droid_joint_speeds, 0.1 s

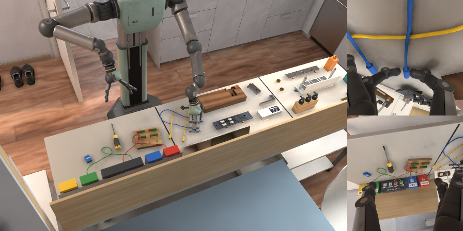R joints 109 74 -118 135 -54 -33 53, 516 -295 200, 62 6 -78, 1 100 9, 126, tips 0 -76 145, 23 102 130, 0 74 146, -23 101 130. L joints 50 9 -40 50 -49 -70 32, 727 155 4, 33 20 -92, -70 71 -10, 17, tips 0 18 129, 23 -103 129, 0 -16 130, -23 -101 131. Torso joints 845. Base. Camera 1737 -599 1558, -55 31 -77, 40 91 7

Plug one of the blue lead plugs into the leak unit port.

[0.00, 0.00, 0.00, 0.00, 0.00, 0.00, 0.00, 0.00, 0.000, 0.000, 0.000, 0.000, 0.000, 0.000, 0.000, 0.000, 0.000, 0.000, 0.000, 0.000, 0.00, 0.00, 0.00, 0.00, 0.00, 0.00, 0.00, 0.92, 0.000, -0.013, -0.002, 0.000, 0.000, 0.000, 0.000, 0.019, 0.000, 0.000, 0.000, 0.000, 0.000, 0.000, 0.000, 0.00]
